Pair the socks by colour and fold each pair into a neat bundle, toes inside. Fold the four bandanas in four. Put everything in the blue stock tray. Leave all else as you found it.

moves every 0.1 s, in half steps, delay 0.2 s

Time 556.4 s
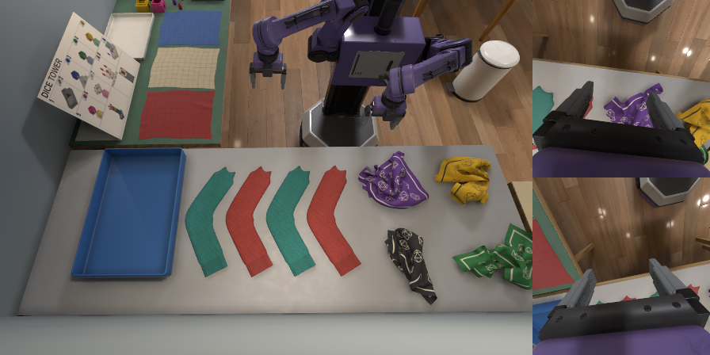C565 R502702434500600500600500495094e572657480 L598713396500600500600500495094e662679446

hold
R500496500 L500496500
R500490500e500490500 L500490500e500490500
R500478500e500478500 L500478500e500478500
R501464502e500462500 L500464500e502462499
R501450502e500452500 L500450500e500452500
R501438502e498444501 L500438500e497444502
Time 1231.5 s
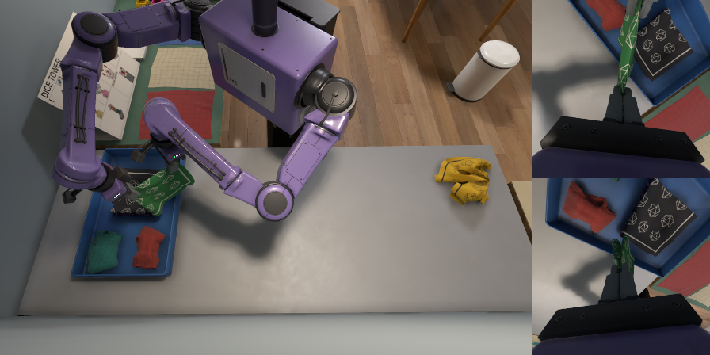C565 R405692324512599510436500577006e396624401 L430692345483597486435500576006e505669311

hold
hold
hold
hold
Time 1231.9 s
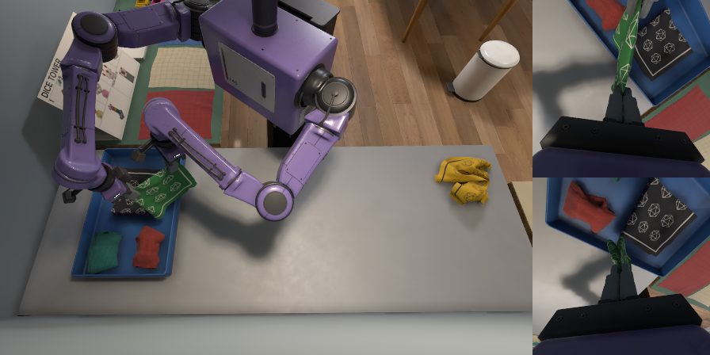C565 R405692324512599510436500577006e396624401 L429692345483597486435500576006e505669311

hold
hold
hold
hold
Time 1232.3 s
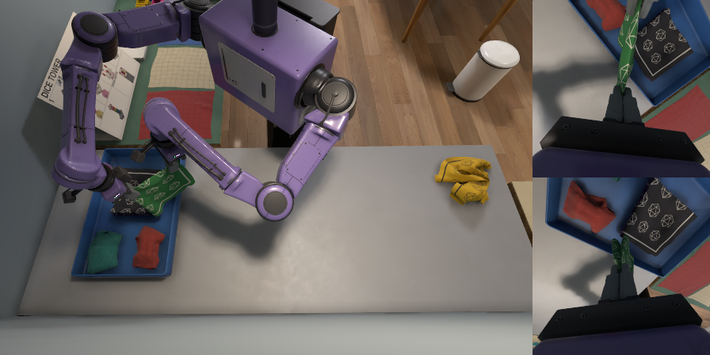C565 R405692324512599510436500577006e396624401 L429692345483597486435500576006e505669311

hold
hold
hold
hold
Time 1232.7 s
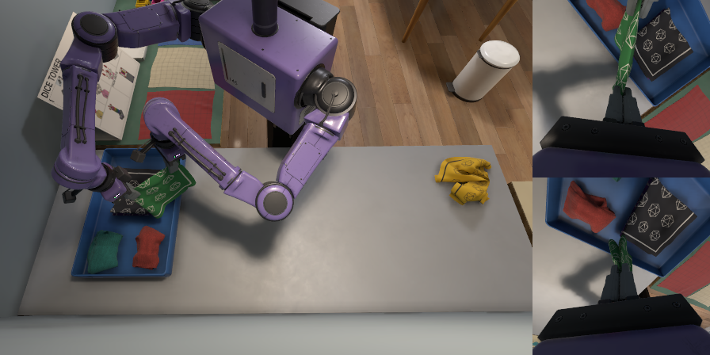C565 R405692324512599510436500577006e396624401 L429692345483597486435500576006e505669311

hold
hold
hold
hold
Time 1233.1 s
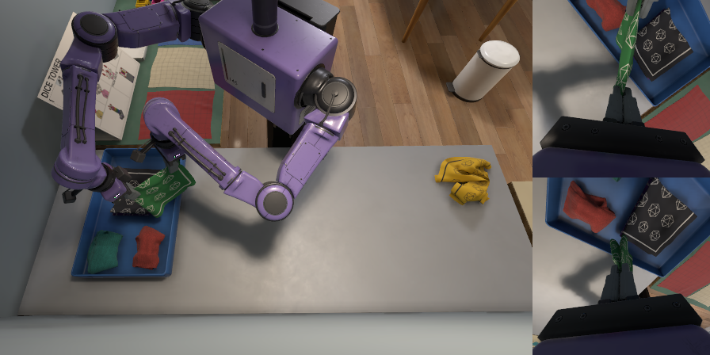C565 R405692324512599510436500577006e396624401 L429692345483597486435500576006e505669311

R491496508500504500500 L495496506500504500500
R482494520500506500500 L486494512498508501500
R468490534498512501500 L476490522498512504500
R458488544498516501500 L467488530496516505500
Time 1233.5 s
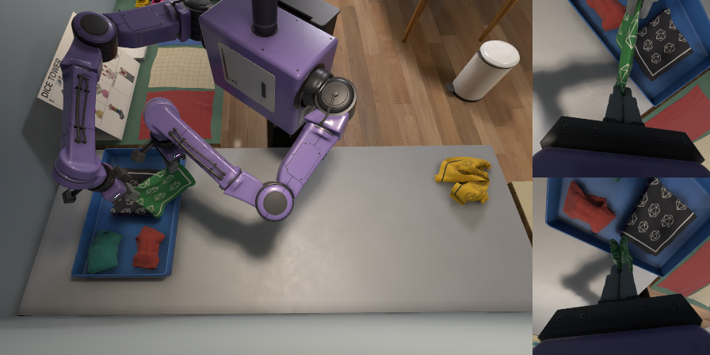C565 R405692325512599510437500578006e395623403 L429692345483597486436500577006e504669311

R450486554499518503500 L463486538497518507500
R446486559499520503500 L461486542496522508500
R447486564499520503500 L460486545496522508500
R448488565498522501500e469490570 L460486545496522508500
